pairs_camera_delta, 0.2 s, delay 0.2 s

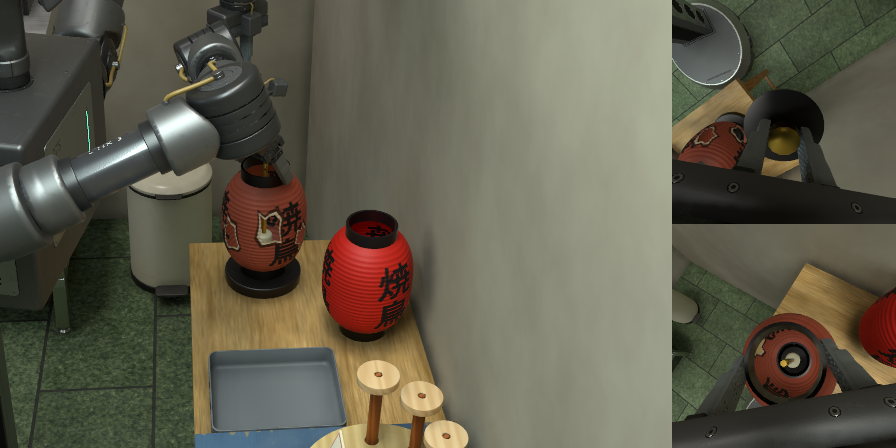R -118 -97 1789, 27 52 81, 77 39 -51, 81. L -180 -285 1928, -6 83 55, 64 -39 66, 31. Camera 1137, 6 -83 -55

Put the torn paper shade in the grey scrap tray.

R: position x=+3 y=-48 z=-31 rotation rx=+0.0 ry=+0.2 rz=+0.1 grip=-4 | L: position x=+0 y=+0 z=+0 grip=-30
